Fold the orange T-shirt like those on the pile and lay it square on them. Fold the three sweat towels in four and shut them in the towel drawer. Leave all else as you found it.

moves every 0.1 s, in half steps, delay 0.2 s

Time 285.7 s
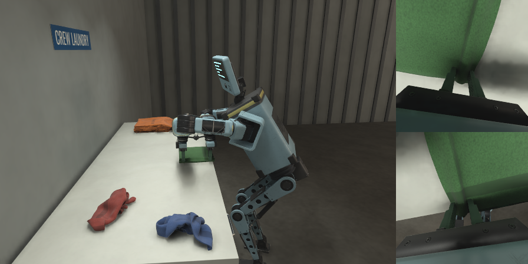C518 R514673652499600500494500600028e513621729 L473673648500600500508500400028e483593576

R497508508500500500496 L499508504500500500496
R498508506 L498506506
R500506506500500500495 L500506506500500500495
R499506508 L500508506
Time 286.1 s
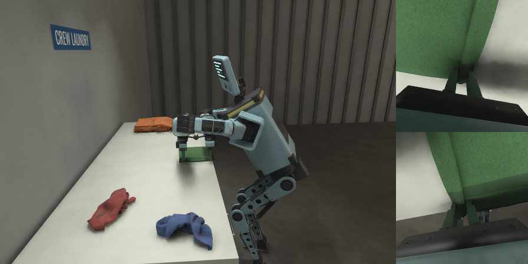C518 R514673653500600499494501600020e513621730 L473673649499600500508500400020e483593577

R500508506503500499494 L500506506501500498494
R500508506 L498506506
R498506506500500500493 L499506504500502500493
R498506506500500500493 L499506504500502500493
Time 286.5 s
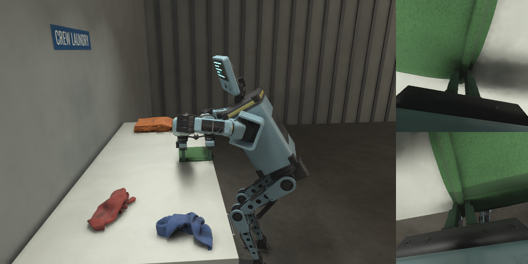C518 R514673654500600500494500600015e513621731 L473673650500600500508500400014e483593578

R501508504500500500494 L499508504500500500494
R499508504501500498494 L499506502500500500494
R499508504503500499494 L499506502500500500494
hold
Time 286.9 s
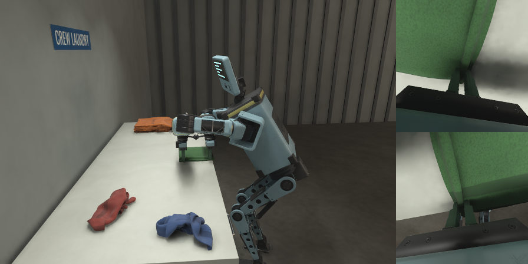C518 R514673654499600499494501600012e513621732 L472673650500600500508500400011e482593579

R499506502
R499506502500500500500
hold
hold
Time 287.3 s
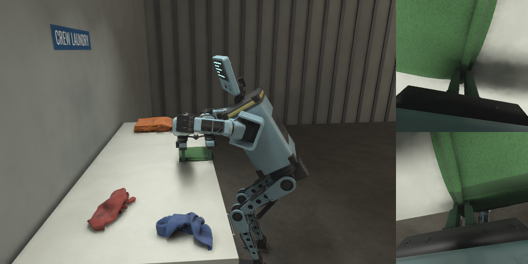C518 R514673654500600500494500600012e513621731 L472673651500600499508499400011e482593579

R500500506 L501500504
R499492510498500499500 L499492508
R497482514 L498482512498500499500
R499472515496500499500 L499474516496500499500
R501470517 L501472517
